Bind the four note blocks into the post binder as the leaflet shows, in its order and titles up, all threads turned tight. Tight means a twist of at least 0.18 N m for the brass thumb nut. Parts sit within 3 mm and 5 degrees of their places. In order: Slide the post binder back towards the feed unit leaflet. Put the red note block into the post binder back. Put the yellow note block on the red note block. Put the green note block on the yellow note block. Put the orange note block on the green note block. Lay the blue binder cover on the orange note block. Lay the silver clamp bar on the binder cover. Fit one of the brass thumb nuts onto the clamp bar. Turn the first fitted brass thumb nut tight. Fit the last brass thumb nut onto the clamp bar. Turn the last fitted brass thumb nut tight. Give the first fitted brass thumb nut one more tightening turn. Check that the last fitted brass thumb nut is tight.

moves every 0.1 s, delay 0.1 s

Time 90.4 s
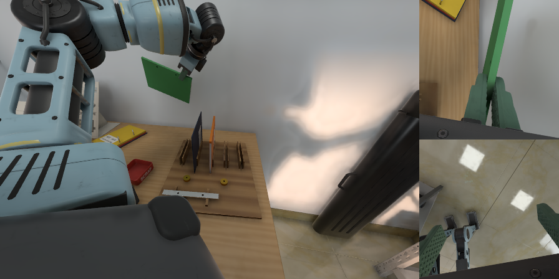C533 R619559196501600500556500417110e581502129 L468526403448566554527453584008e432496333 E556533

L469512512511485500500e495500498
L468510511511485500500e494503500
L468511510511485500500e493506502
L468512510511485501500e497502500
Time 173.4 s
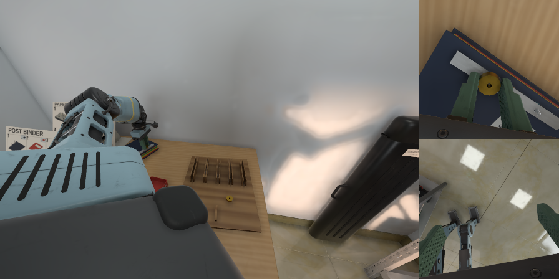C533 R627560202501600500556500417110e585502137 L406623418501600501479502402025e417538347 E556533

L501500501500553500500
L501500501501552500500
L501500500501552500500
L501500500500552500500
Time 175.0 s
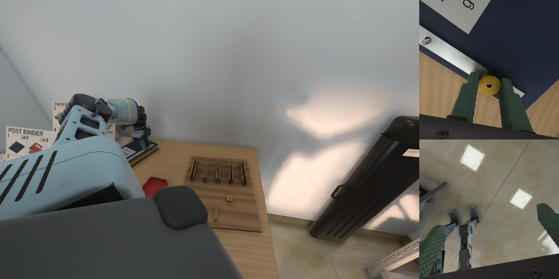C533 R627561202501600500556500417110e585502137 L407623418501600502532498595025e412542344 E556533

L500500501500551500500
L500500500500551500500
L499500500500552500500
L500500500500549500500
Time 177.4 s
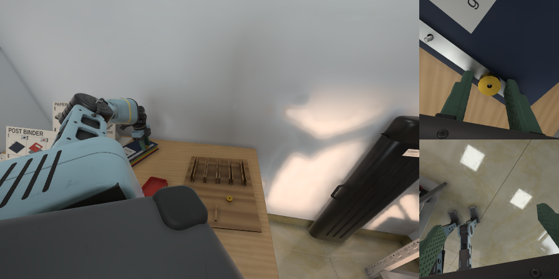C533 R627561202501600500556500417110e585502137 L407623418501600502488499599038e412542345 E556533

L500501500500448500500
L500500500500449500500
L500500500500449500500
L500500500500448500500e500500500
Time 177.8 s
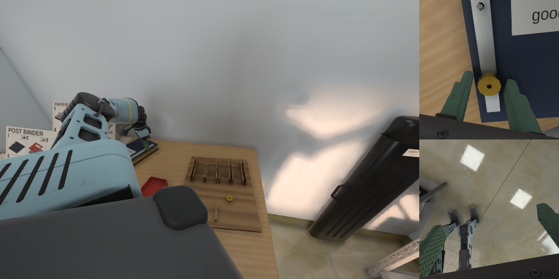C533 R627561202501600500556500417110e585502137 L407623418501600502428500569038e413541345 E556533

L500500500500448500500
L500500500500448500500
L500500500500448500500
L500500500500449499500
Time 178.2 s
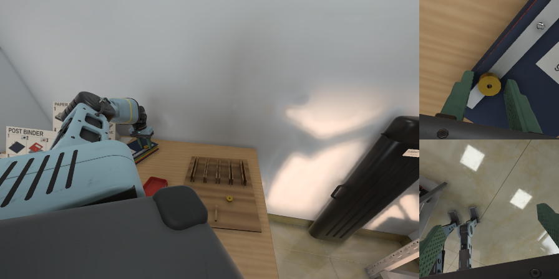C533 R627561202501600500556500417110e585502137 L407623418501600502401501487038e414540345 E556533

L500500500500449499500
L500501500500448500500
L500501500500448500500
L500500500500448500500
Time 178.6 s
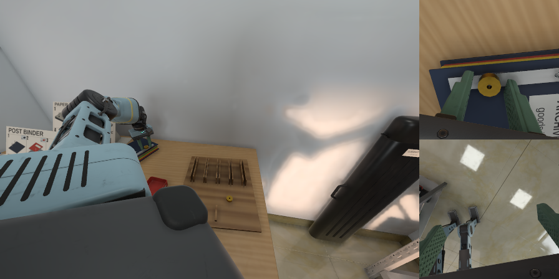C533 R627561202501600500556500417110e585502137 L407623418501600502439502421038e415539346 E556533

L500500500499449500500
L500500499499449500500
L500500499500448500500
L500500500500448500500
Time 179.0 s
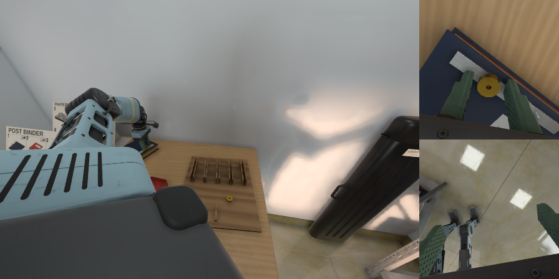C533 R627561202501600500556500417110e585502137 L407623418501600502512502401038e418537347 E556533

L500500500500448500500
L500500500500448500500
L500500500500449499500
L500501500500449499500
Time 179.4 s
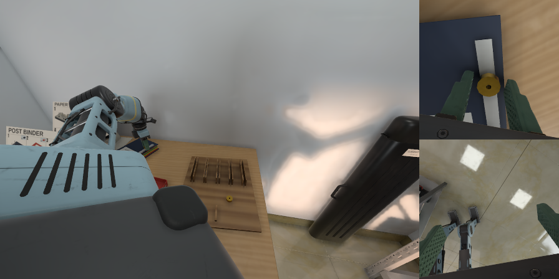C533 R627561202501600500556500417110e585502137 L407623418501600502573500431038e420536348 E556533

L500501499500452500500
L501500500500470500500
L500499500500489500500
hold
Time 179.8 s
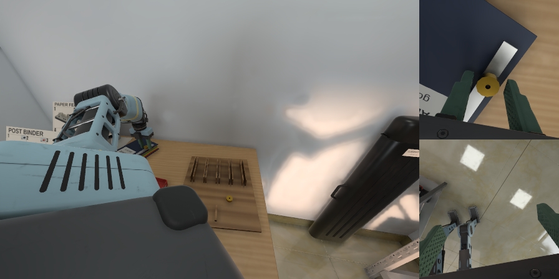C533 R627561202501600500556500417110e585502137 L407623418501600502598499481038e423535349 E556533

hold
L500500500500501500462
hold
hold
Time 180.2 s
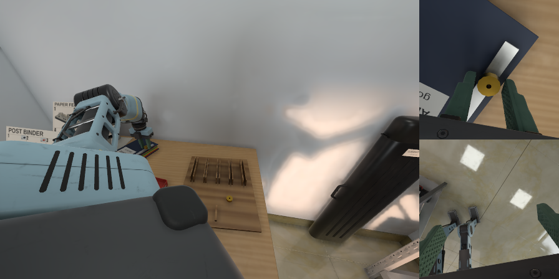C533 R627561202501600500556500417110e585502137 L407623418501600502598499480024e423535349 E556533

hold
L501501500499504500500
L501501500500522500500
L500500500500541500500
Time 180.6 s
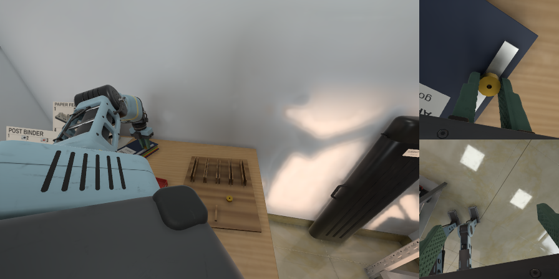C533 R627561202501600500556500417110e585502137 L407623418501600502594500467023e422536349 E556533

L501500500500550500500
L501500500500552500500
L501500500500552500500
L501500500500552500500
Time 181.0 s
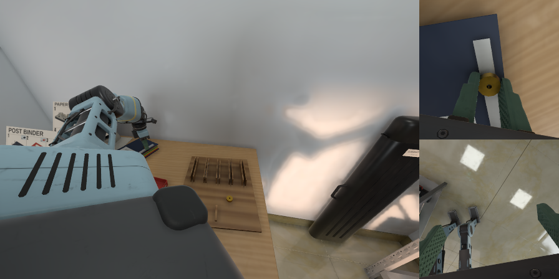C533 R627561202501600500556500417110e586502137 L407623418501600502544501410023e419537348 E556533

L501500500500552500500
L501500500500552500500
L501500500500552500500
L501500500500551500500
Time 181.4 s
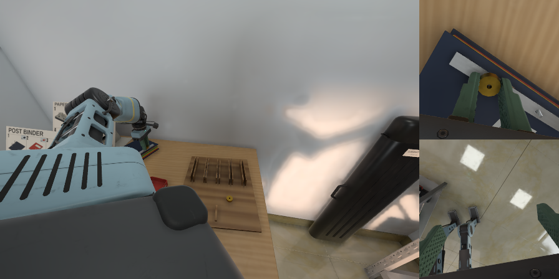C533 R627561202501600500556500417110e585502137 L407623418501600502468502405023e417538347 E556533

L501500500500552500500
L501500500500552500500
L501500500500552500500
L500500500500552500500
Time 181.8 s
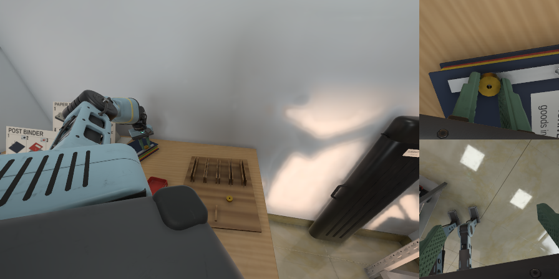C533 R627561202501600500556500417110e586502137 L407624418501600501415502447023e415540346 E556533

L500500500500552500500
L500500500501551500500
L500500500501551500500
L500500500500552500500
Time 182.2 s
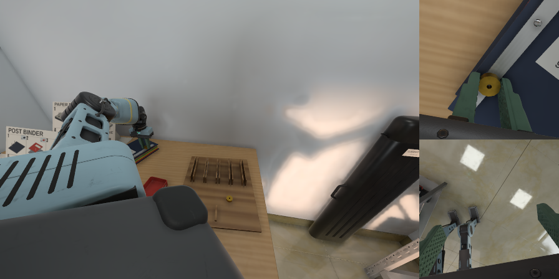C533 R627561202501600500556500417110e585502137 L407624418501600502403501522023e414541345 E556533

L500500500500552501500
L500500500500552501500
L500500500500552500500
L499500500501552500500
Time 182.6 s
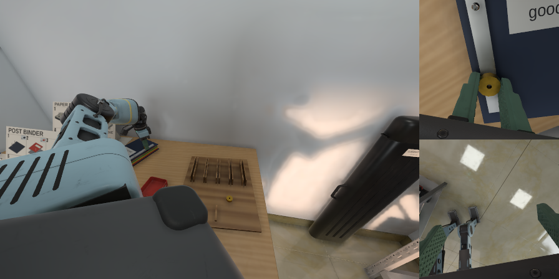C533 R627561202501600500556500417110e585502137 L407624418501600501456500590023e413542345 E556533

L499500500501552500500
L499500500500552501500
L499500500500552501500
L499500500500552500500
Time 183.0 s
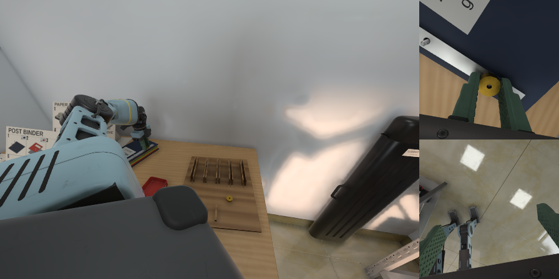C533 R627561202501600500556500417110e585502137 L407624418501600501533498595023e412543345 E556533

L499500500501552500500
L499500501501552500500
L499500501500551501500
L499500501500548501500
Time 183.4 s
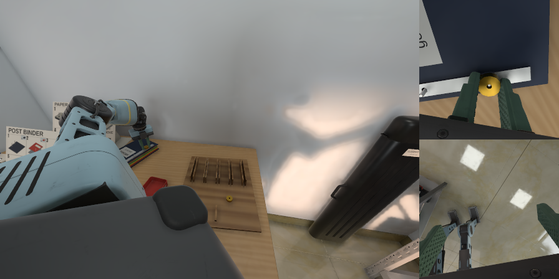C533 R627561202501600500556500417110e585502137 L407624418502600501585498552023e411543344 E556533

L499500501500530500500
hold
hold
L500500501501500500500
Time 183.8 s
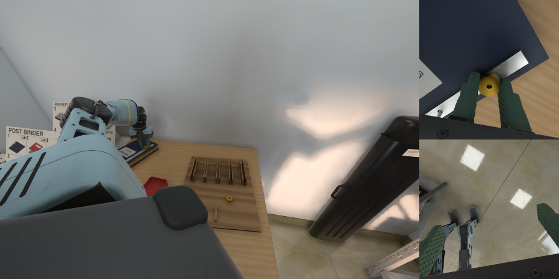C533 R627561202501600500556500417110e585502137 L407624418502600501598498519023e411544344 E556533

hold
hold
L499500500500500500515
hold
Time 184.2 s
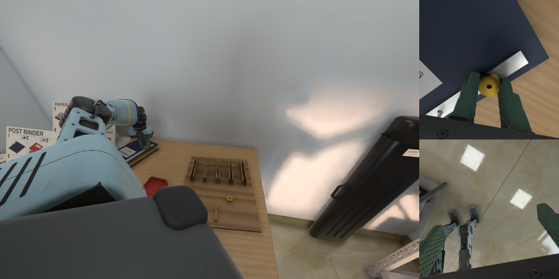C533 R627561202501600500556500417110e585502137 L407624418502600501598498518023e411543344 E556533

hold
hold
L501500500500496500500
L501500500500478500500
